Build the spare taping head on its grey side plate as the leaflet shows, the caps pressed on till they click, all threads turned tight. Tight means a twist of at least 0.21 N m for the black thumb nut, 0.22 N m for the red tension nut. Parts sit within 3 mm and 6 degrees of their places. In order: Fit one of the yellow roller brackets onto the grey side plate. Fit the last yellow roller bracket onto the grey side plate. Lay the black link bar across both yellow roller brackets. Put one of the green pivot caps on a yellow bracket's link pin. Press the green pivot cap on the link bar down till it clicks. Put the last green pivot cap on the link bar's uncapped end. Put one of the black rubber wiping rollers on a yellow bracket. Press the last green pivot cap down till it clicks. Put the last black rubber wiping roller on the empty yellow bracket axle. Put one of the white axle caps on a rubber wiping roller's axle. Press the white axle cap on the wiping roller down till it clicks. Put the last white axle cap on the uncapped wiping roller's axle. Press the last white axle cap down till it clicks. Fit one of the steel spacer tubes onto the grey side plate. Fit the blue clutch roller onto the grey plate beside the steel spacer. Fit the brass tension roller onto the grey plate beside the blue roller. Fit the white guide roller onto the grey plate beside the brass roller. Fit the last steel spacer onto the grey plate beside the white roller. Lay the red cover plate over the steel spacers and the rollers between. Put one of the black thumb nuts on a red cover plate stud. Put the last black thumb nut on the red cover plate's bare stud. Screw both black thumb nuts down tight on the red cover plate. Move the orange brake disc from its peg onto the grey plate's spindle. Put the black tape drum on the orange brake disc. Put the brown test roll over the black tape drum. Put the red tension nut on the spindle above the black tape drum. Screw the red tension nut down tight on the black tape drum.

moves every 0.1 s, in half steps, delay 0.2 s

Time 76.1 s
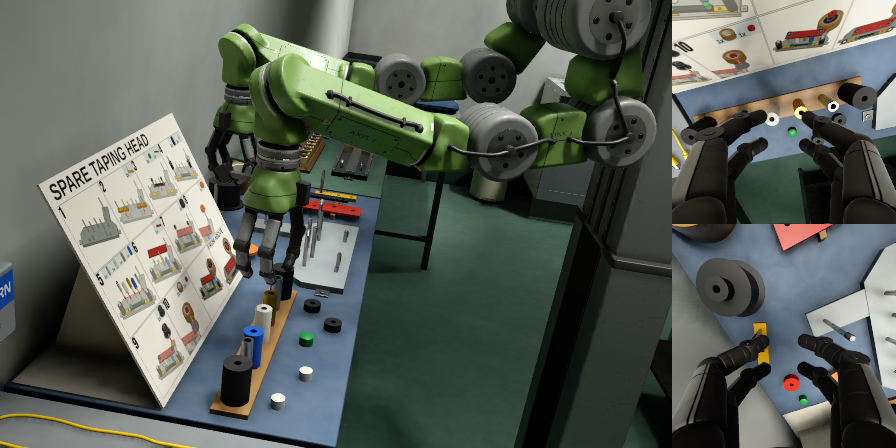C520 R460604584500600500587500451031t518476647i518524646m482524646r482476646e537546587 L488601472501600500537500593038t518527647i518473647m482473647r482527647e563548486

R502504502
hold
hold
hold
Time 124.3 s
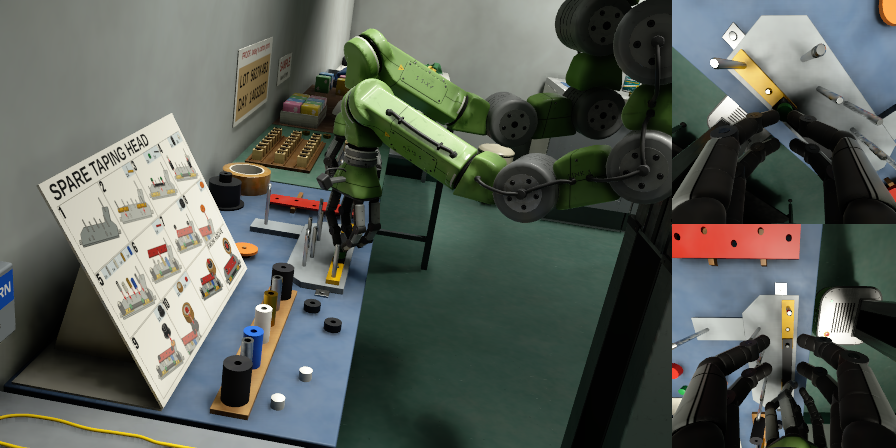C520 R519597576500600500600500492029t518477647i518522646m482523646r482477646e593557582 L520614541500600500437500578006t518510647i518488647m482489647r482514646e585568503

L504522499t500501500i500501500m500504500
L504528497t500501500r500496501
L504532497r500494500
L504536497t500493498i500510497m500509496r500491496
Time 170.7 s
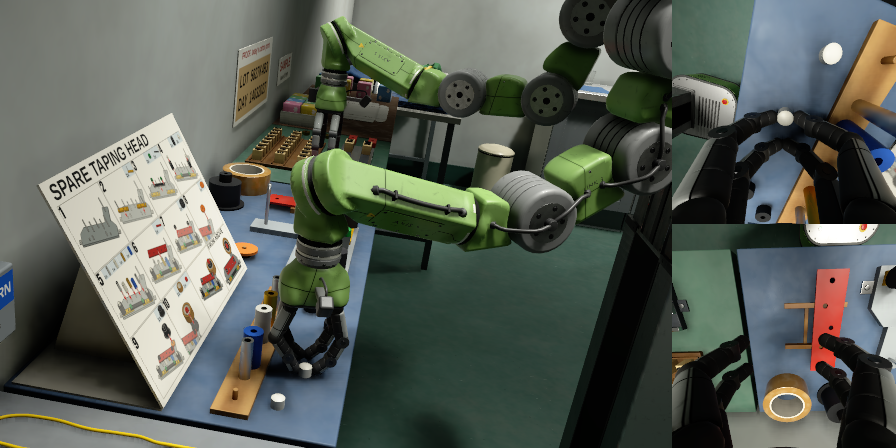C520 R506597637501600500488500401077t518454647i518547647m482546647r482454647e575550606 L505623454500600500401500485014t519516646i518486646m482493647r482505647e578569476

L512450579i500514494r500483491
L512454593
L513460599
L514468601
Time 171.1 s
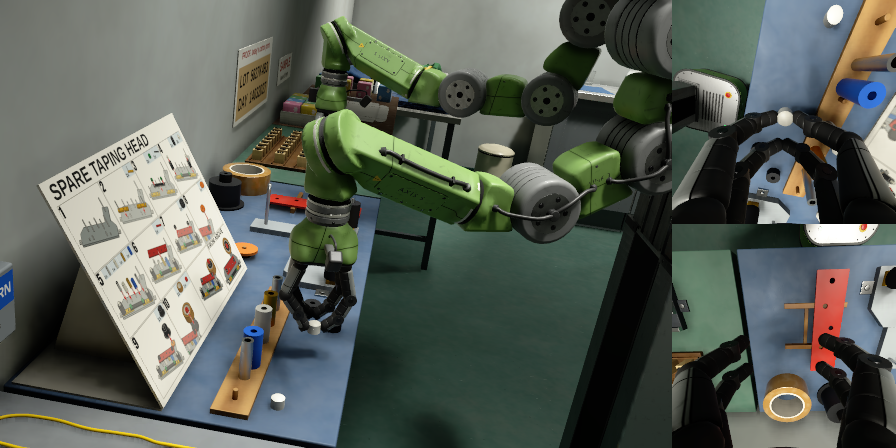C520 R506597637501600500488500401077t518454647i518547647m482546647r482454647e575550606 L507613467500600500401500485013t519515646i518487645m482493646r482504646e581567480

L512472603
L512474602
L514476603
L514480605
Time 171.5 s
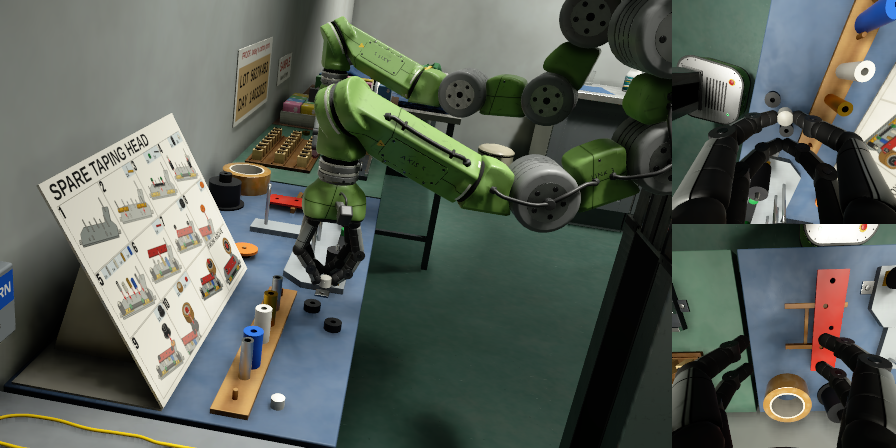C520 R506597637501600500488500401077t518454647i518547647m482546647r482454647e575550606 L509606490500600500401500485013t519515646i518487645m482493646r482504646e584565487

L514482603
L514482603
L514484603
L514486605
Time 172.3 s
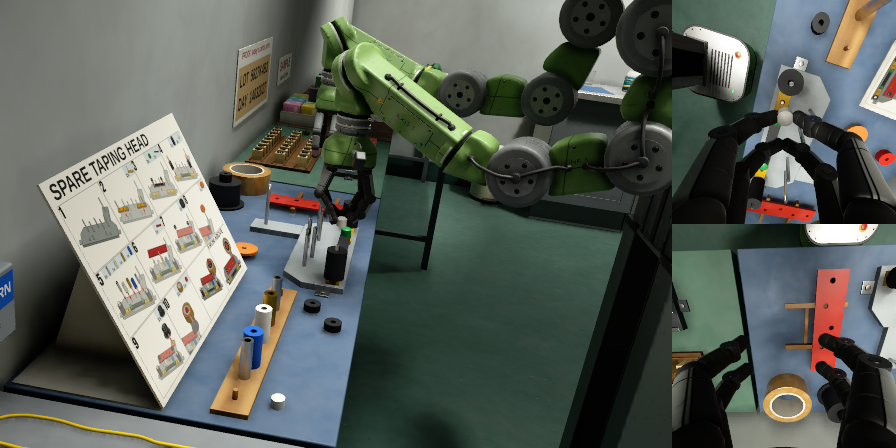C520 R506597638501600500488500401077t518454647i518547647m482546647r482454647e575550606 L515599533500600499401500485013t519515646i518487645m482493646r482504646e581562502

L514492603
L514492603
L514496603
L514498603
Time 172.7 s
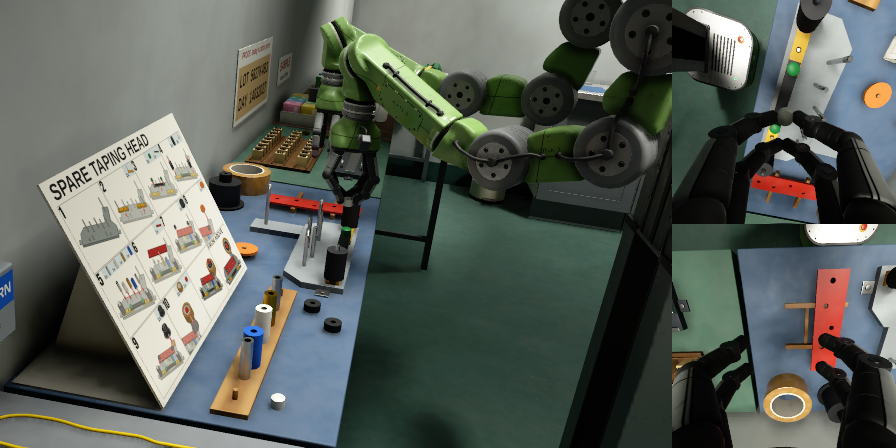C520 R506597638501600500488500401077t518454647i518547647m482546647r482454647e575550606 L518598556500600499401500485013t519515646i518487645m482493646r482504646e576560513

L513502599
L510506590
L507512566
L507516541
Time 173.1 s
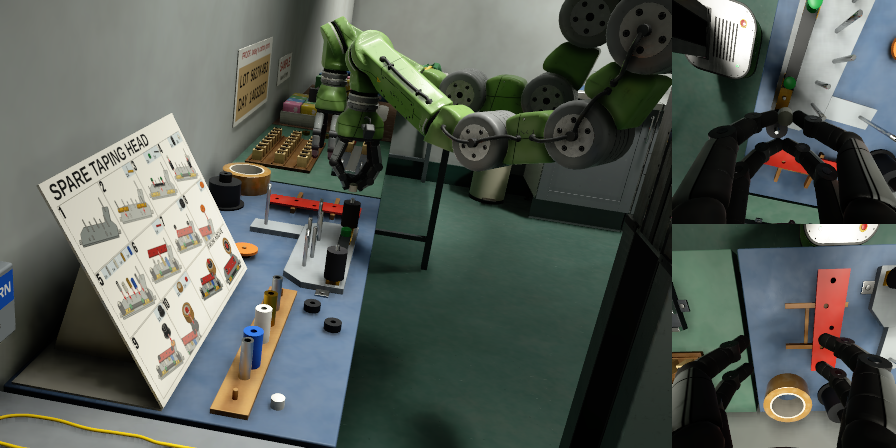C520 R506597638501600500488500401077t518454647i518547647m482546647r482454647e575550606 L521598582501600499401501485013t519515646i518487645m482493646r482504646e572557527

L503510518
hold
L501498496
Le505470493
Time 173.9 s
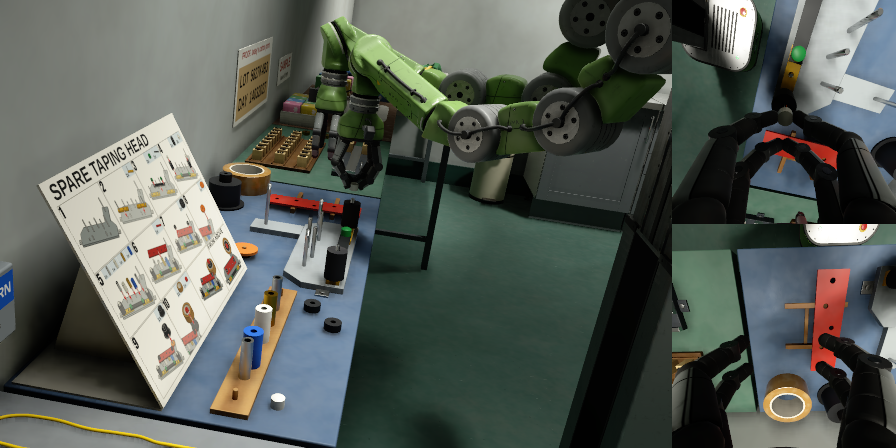C520 R506597638501600500488500401077t518454647i518547647m482546647r482454647e575550606 L522601591500600500401500485013t519515646i518487645m482493646r482504646e571555534

L503514493
L501510496
L502508498
L502508500
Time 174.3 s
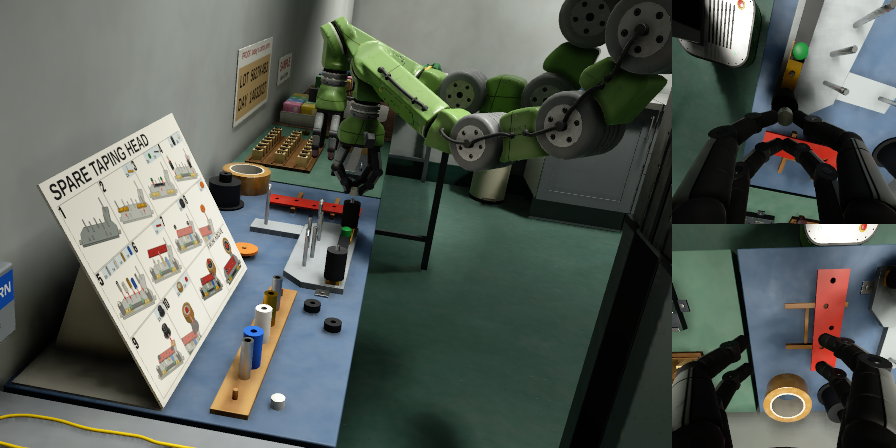C520 R506597638501600500488500401077t518454647i518547647m482546647r482454647e575550606 L522603590499600504401500485013t519515646i518487645m482493646r482504646e572558531

L502506500502500500500
L502508498
L503508495
L503508495
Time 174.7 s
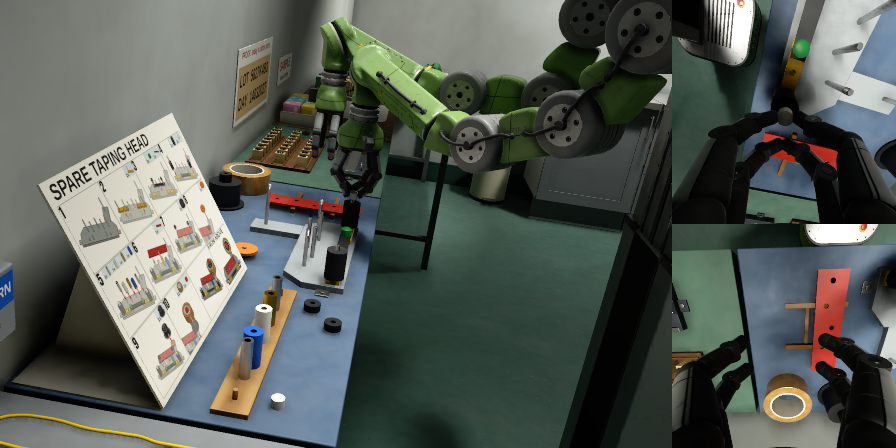C520 R506597638501600500488500401077t518454647i518547647m482546647r482454647e575550606 L522605591499600504401500485013t519515646i518487645m482493646r482504646e573559531

hold
hold
L502500498
hold
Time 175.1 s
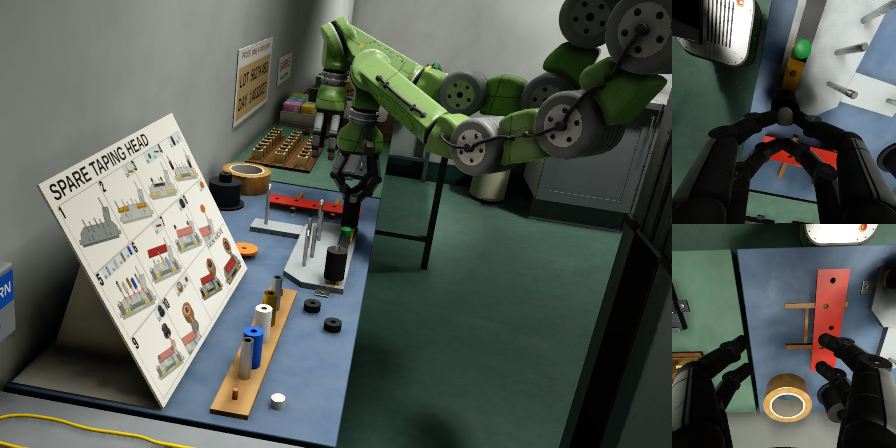C520 R506597638501600500488500401077t518454647i518547647m482546647r482454647e575550606 L522607590500600505401500486013t519515646i518487645m482493646r482504646e573560531

hold
Lt500493497i500511496m500513494r500487494
L502498498500498500500t500498499i500504499m500505498r500495498
Lt500501500i500499500m500499500r500501500
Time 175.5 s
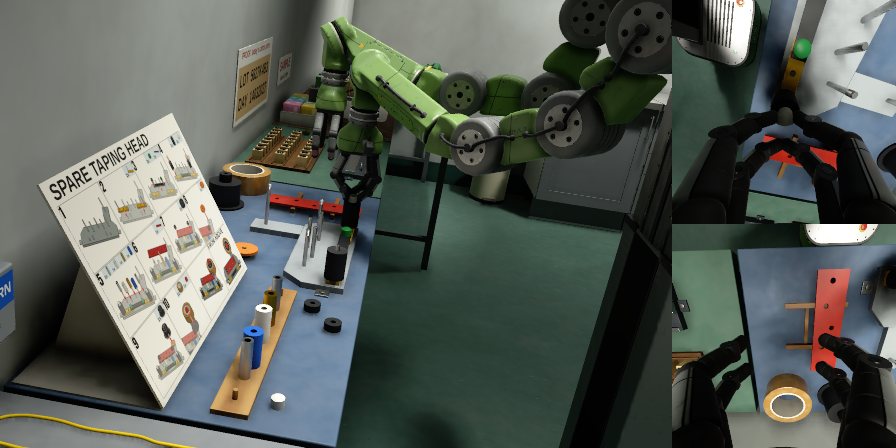C520 R506597638501600500488500401077t518454647i518547647m482546647r482454647e575550606 L522607591500600505401500486013t519515646i518487645m482493646r482504646e573560531

Lt500501500i500499500r500501500
Lt500502500i500498500m500498500r500502500
Lt500502500i500498500m500498500r500502500
L502486498500502500500t500506500i500494500m500493500r500507500
L502476498m500488500r500512500
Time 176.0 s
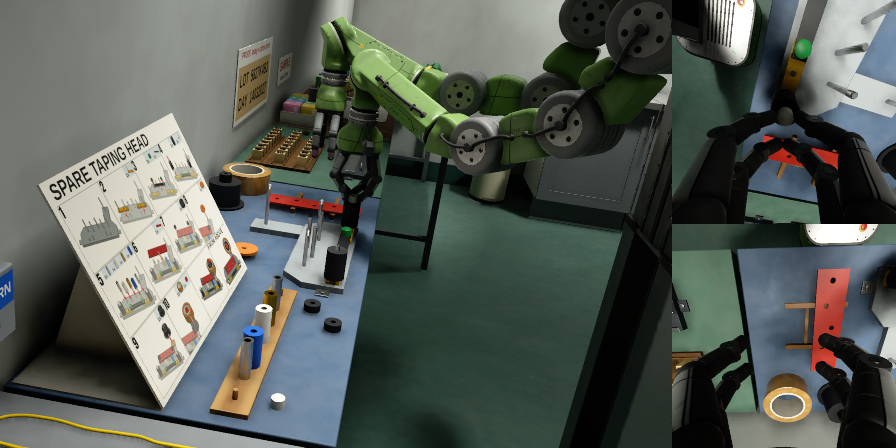C520 R506597638501600500488500401077t518454647i518547647m482546647r482454647e575550606 L522607591500600504401500485016t519517646i518485646m482492647r482506647e573560531

L502476498496502501500t500503501r500513500
L500484498492500499500t500499501i500499501
L500490500494500499500
hold
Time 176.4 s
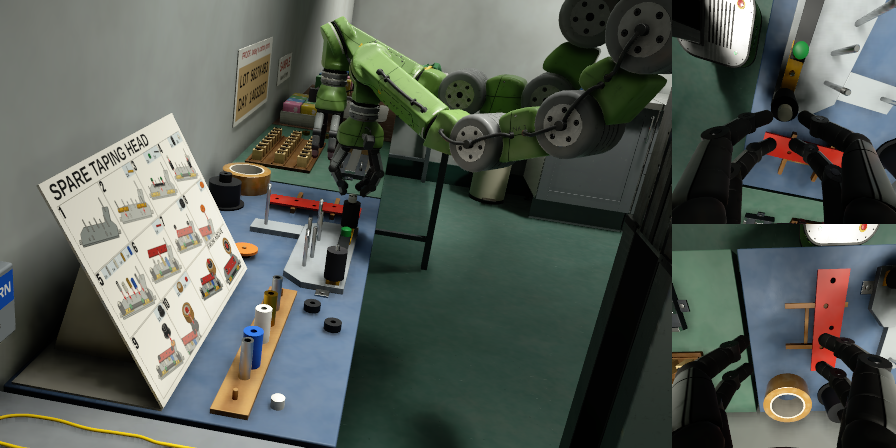C520 R506597638501600500488500401077t518454647i518547647m482546647r482454647e575550606 L522604591500600504401500486027t519523646i518480646m482484647r482514647e572558532

L504498497
hold
hold
hold
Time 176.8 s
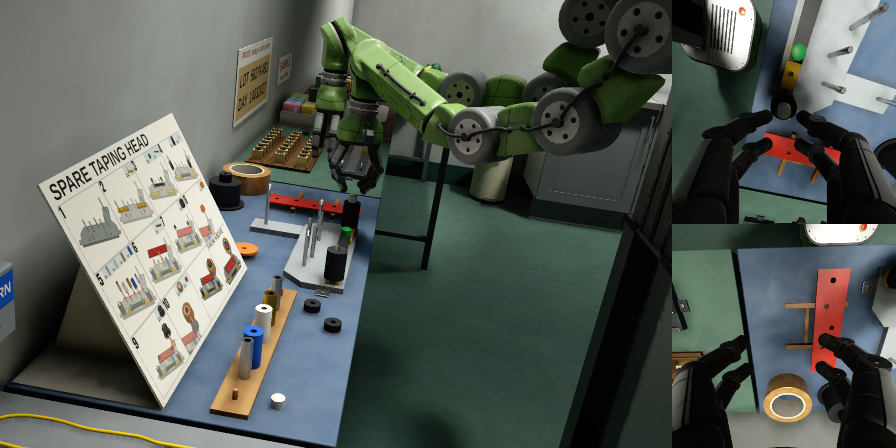C520 R506597638501600500488500401077t518454647i518547647m482546647r482454647e575550606 L522603591500600500401500486026t519521647i518479647m482479647r482521647e571556533

hold
L502500498500498500500t500494500i500506500m500506500r500494500
hold
L504500497t500494500i500506500r500494500
Lt500494500i500506500m500506500r500494500
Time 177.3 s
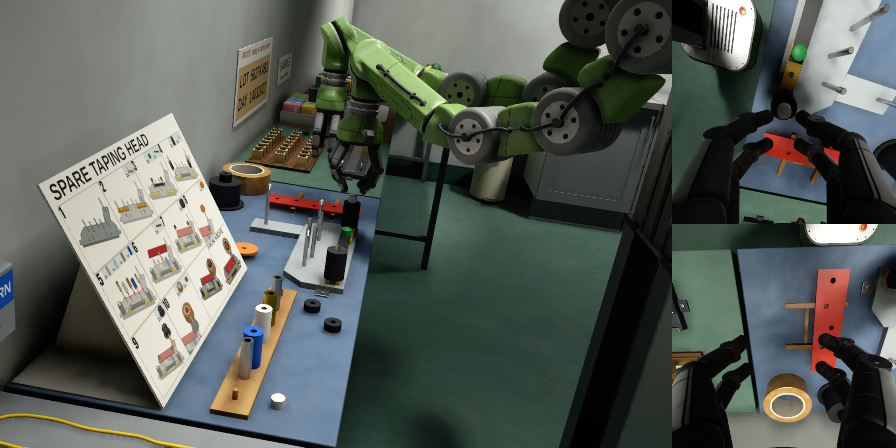C520 R506597638501600500488500401077t518454647i518547647m482546647r482454647e575550606 L522603591500600500401500485021t519518647i518482647m482481647r482519647e571556533

Lt500494500i500506500m500506500r500494500
Lt500494500i500506500m500506500r500494500
Lt500494500i500506500m500506500r500494500
Lt500494500i500506500m500506500r500494500
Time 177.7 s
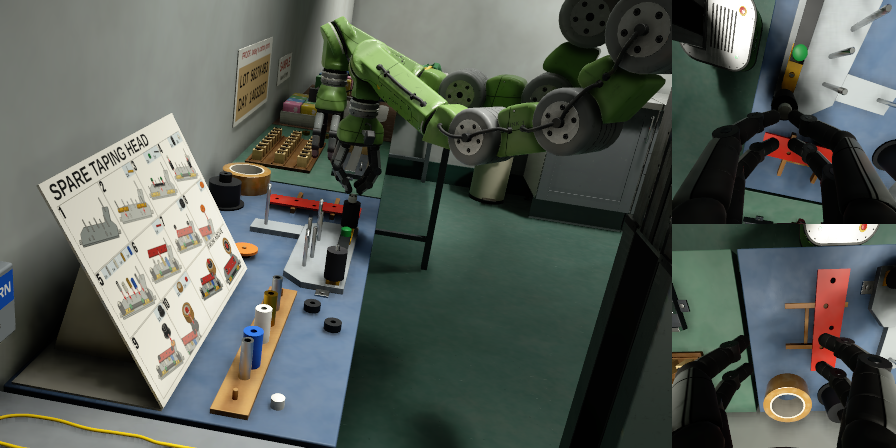C520 R506597638501600500488500401077t518454647i518547647m482546647r482454647e575550606 L522603591500600500401500485006t519511647i518489647m482488647r482512647e572556533

L502504498t499498499i500503499m500504499r500497499
L502510498500502500500t499493497i500511496m500510496r500490496
L501514496t500491496i500514494m500512494r500487494
L501522496t500492497i500511496m500509496r500490496
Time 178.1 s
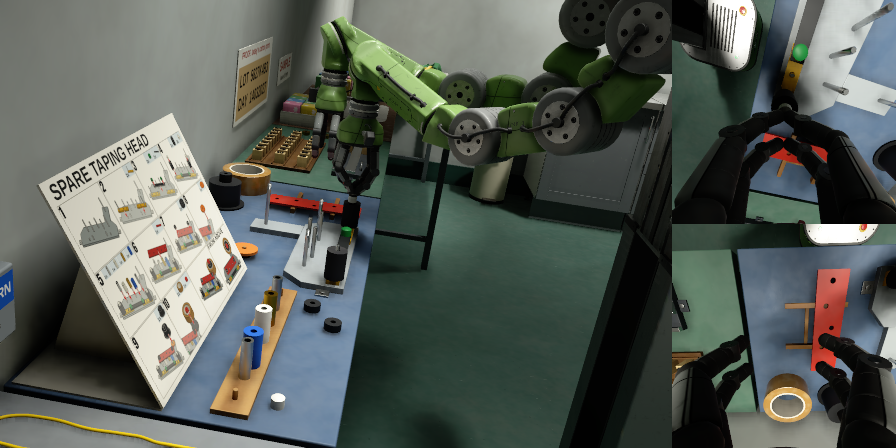C520 R506597638501600500488500401077t518454647i518547647m482546647r482454647e575550606 L522603591500600500401500485000t519506647i518492648m482493647r482507647e572556533

L501528496
L501534496
L501536496
L501540496
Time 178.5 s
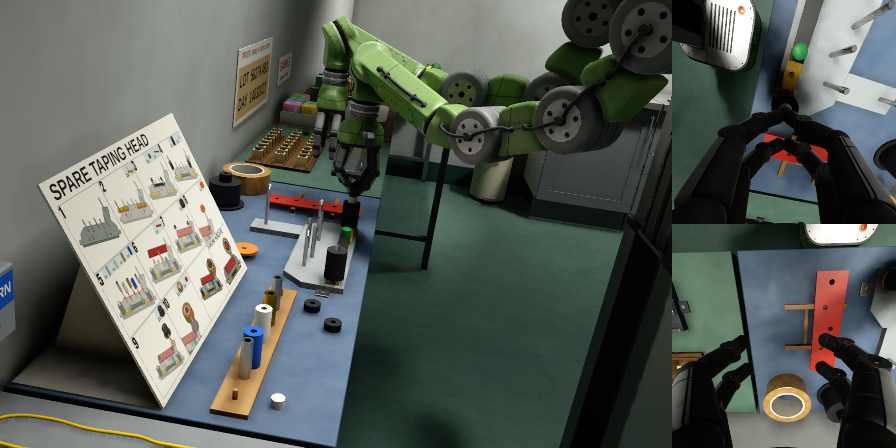C520 R507597637500600500488500401077t518454647i518547647m482546647r482454647e575550606 L522604591499600500401499486000t519506647i518492647m482494646r482506647e571556534

hold
hold
L503520493t500494498
L503500493502500498500t500500499i500506498m500502498r500498498
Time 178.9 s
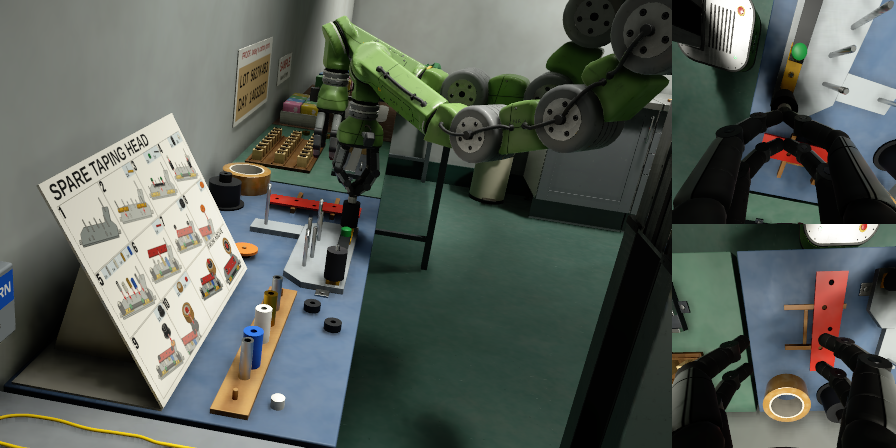C520 R507597637500600500488500401077t518454647i518547647m482546647r482454647e575550607 L522604591499600500401499485000t519505646i518491646m482494646r482506647e571556534

L501482492t500510500i500493500m500490500r500510500
L501466482502504502500t500518500i500484500m500483500r500518500
L499462449502510502500i500483500m500483500r500517500
L497474413502518502500t500510500r500512500
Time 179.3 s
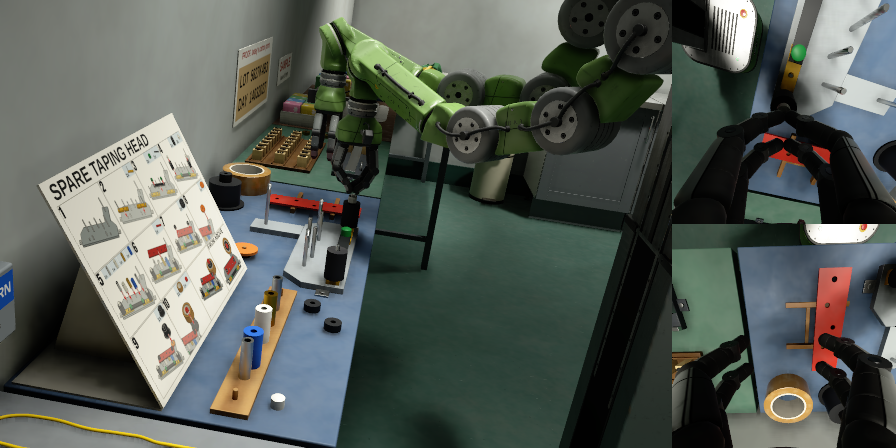C520 R506598638501600500488500401077t518454647i518547647m482546647r482454647e575550607 L521603591501600499401501485000t519508646i518493646m482492646r482507646e571556534

L494486394500522500500i500494500m500495500
L489494388500524498500
L485500389498524498500
L485502389498524500500
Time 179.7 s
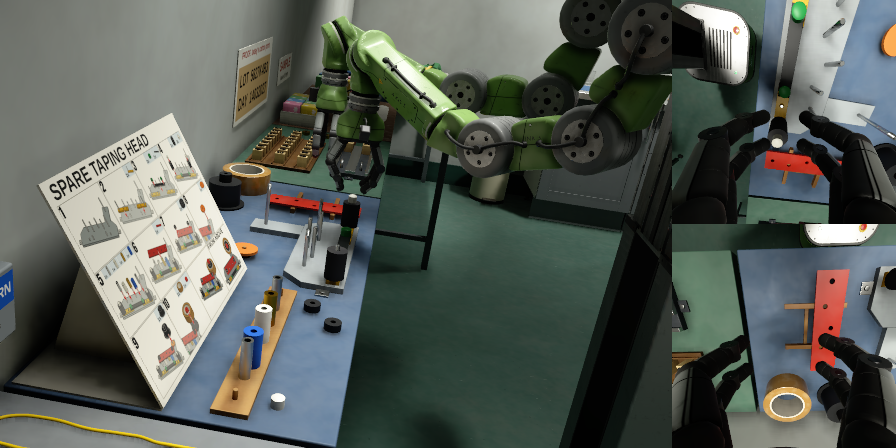C520 R506597637500600500488500401077t518454647i518547647m482546647r482454647e575550606 L520597572500600501400500499032t519524646i518476646m482476646r482524646e574558524

L486504387498524500500
L488504384498524500500
L490506384498524500500
L488506384498524498500
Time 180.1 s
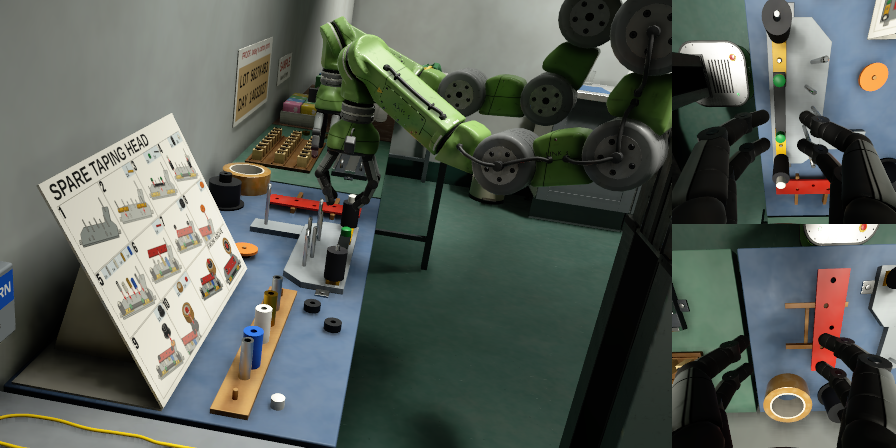C520 R506597638501600500488500401077t518454647i518547647m482546647r482454647e575550607 L516598548500600501402500517033t519524646i518476647m482476646r482524646e578560510

L488508386498524498500
L486510387498524500500
L486510387498524500500
L489510388498524500500
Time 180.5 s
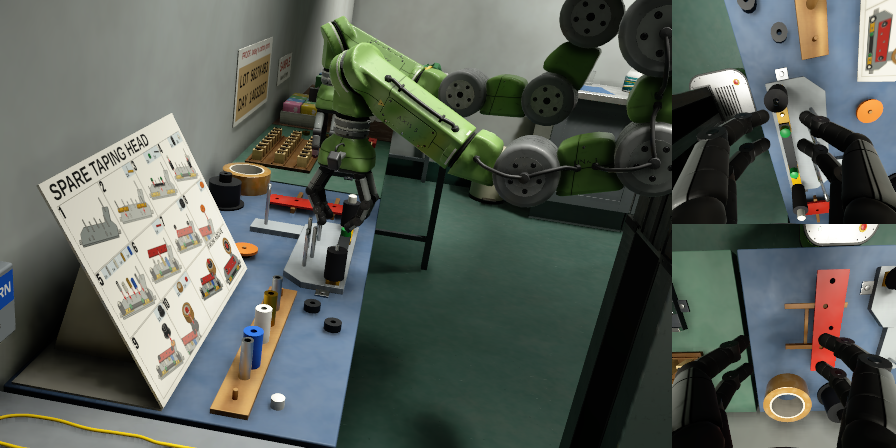C520 R506597638501600500488500401077t518454647i518547647m482546647r482454647e575550607 L513599524500600501406500535033t519524646i518476647m482476646r482524646e582560499

L489512388498524500500
L489514388500524500500
L489514388500524500500
L489514388498524500500
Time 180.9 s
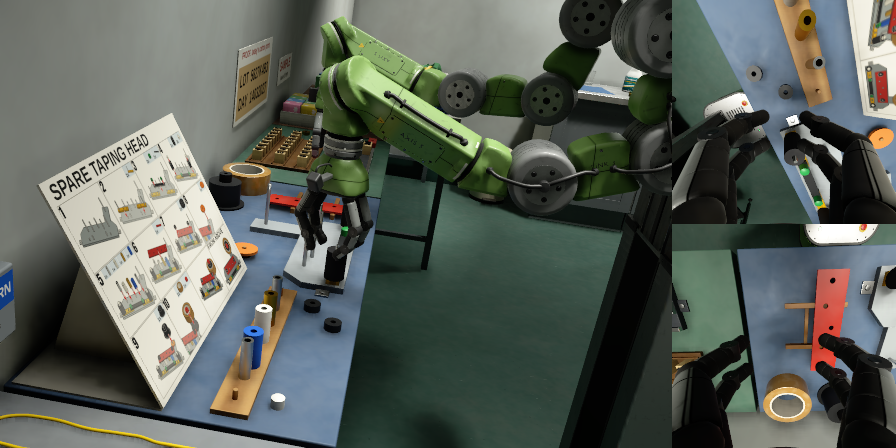C520 R506597638501600500488500401077t518454647i518547647m482546647r482454647e575550607 L510602499500600501414500551033t519524646i518476647m482476646r482524646e584560491

L489516390498524500500
L489516392498524500500
L487518393498522502500
L489520390498522502500
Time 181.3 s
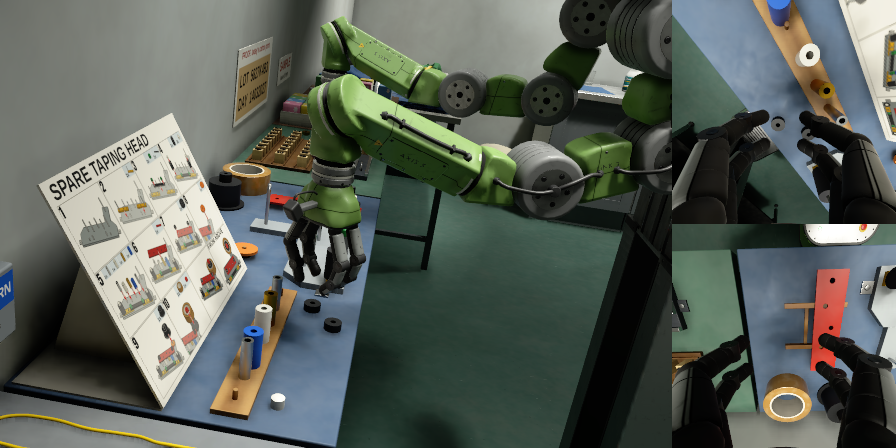C520 R506597637501600500488500401077t518454647i518547647m482546647r482454647e575550606 L507605478501600501424500564033t519524646i518476647m482476646r482524646e582559484

Re498502500 L489524390498524500500e475480462
L490528394498524500500
L489532400498522502500
L490538410498518502500
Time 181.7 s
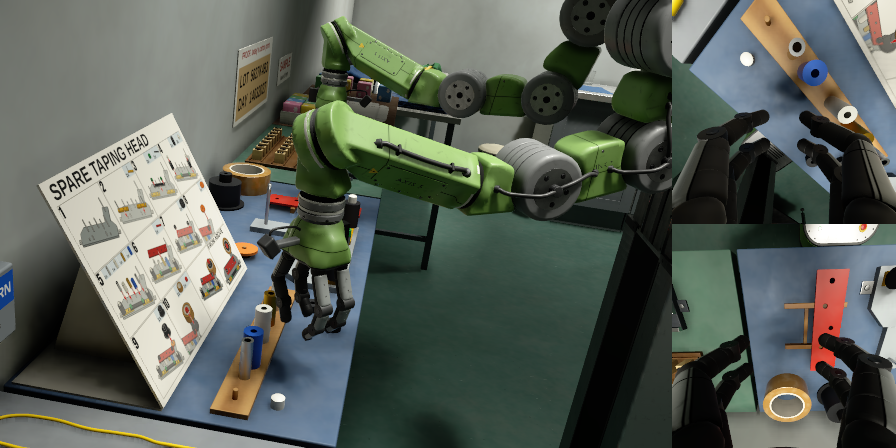C520 R506597637501600500488500401077t518454647i518547647m482546647r482454647e575550606 L504610454501600501436500577033t519524646i518476647m482476646r482524646e577557476

L493538436498514502500
L498534464498508502500
L500520486
hold
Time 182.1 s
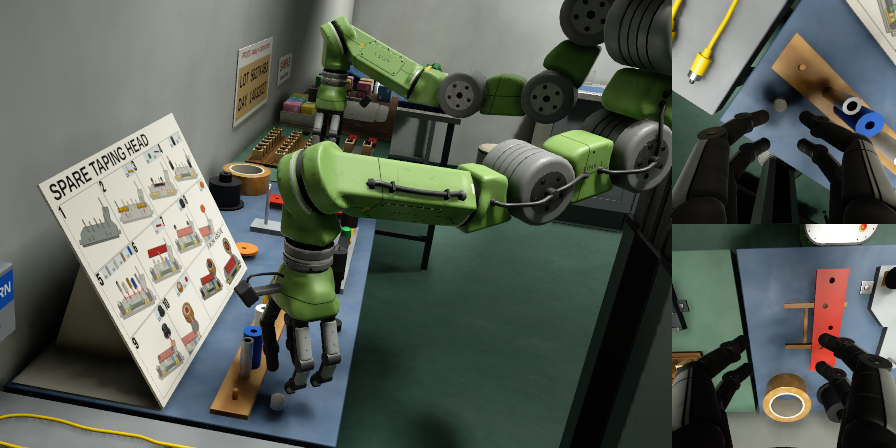C520 R506597637501600500488500401077t518454647i518547647m482546647r482454647e575550606 L502619435501600501448500586033t519524646i518476647m482476646r482524646e572556468

L502498502
hold
hold
hold
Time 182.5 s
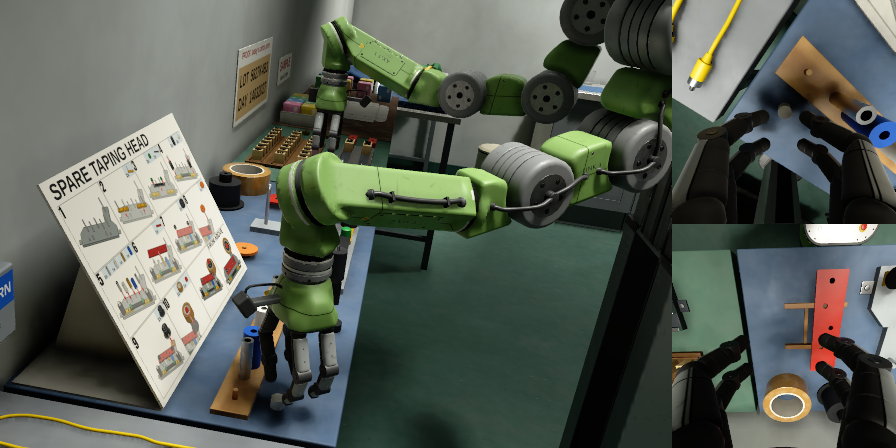C520 R506597637501600500488500401077t518454647i518547647m482546647r482454647e575550606 L501620433500600500449500586033t519524646i518476647m482476646r482524646e571557467

hold
hold
L503498504
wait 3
L502506500t500495500i500505500m500504500r500495500
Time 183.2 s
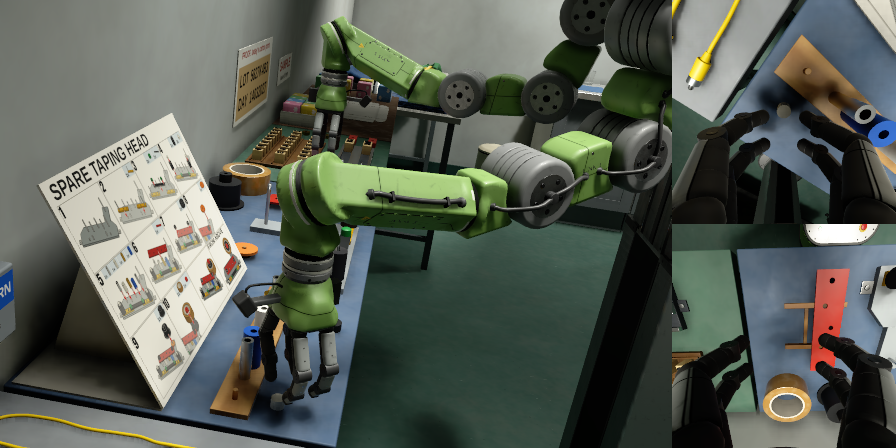C520 R506597637501600500488500401077t518454647i518547647m482546647r482454647e575550606 L501621434500600500449500586033t519524646i518476647m482476646r482524646e571557467

L502516500
L502520500t500495500i500505500
L502518500t500495500i500505500m500504500r500495500
L502512500t500495500i500505500m500504500r500496500
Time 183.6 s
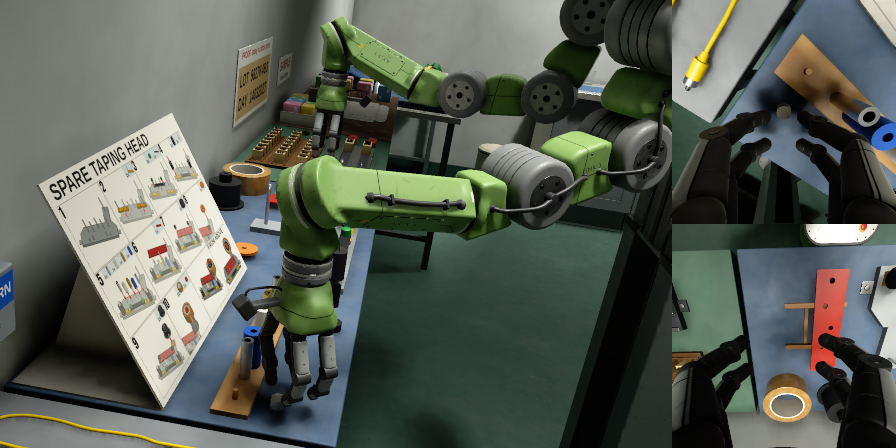C520 R506597637501600500488500401077t518454647i518547647m482546647r482454647e575550606 L501622434500600500449500586026t519521646i518478647m482478646r482521646e571558467

L504508499t500495500i500505500m500504500r500495500
Lt500495500i500505500m500504500r500495500
L502500502t500501500i500501500m500504500r500495500
Lm500504500r500495500
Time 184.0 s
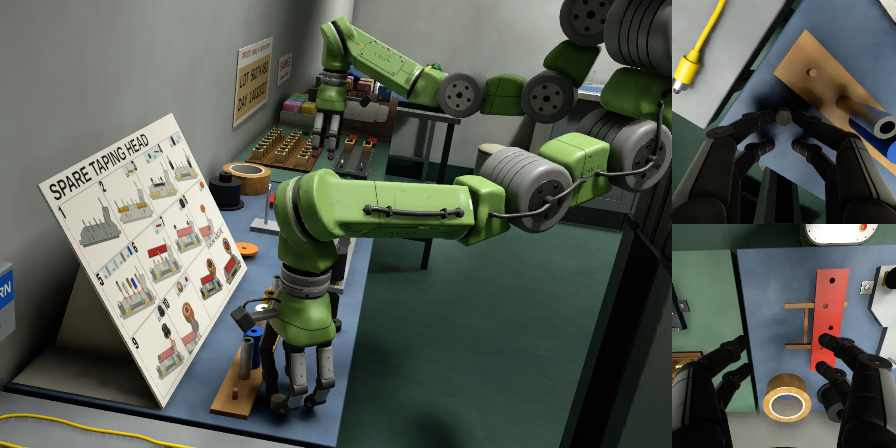C520 R506597637501600500488500401077t518454647i518547647m482546647r482454647e575550606 L501625434500600500449500586017t519516646i518483647m482482646r482517646e571559467

Li500500499m500504500r500495500
Lm500504500r500495500
Lm500504500r500495500
Lm500504500r500495500
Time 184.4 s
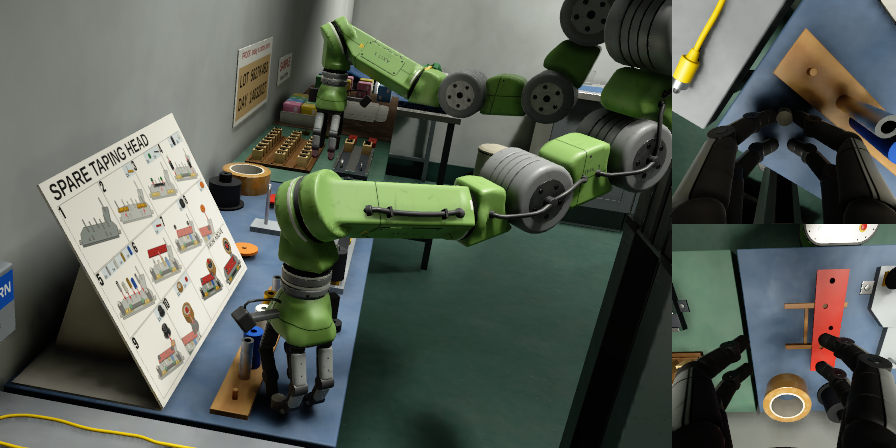C520 R506597637501600500488500401077t518454647i518547647m482546647r482454647e575550607 L501626434500600500449500586017t519516647i518484647m482487646r482511647e571559467

Lm500504500r500496500
Lm500504500
Lm500505500
Lt500497499i500503499m500503498r500496498
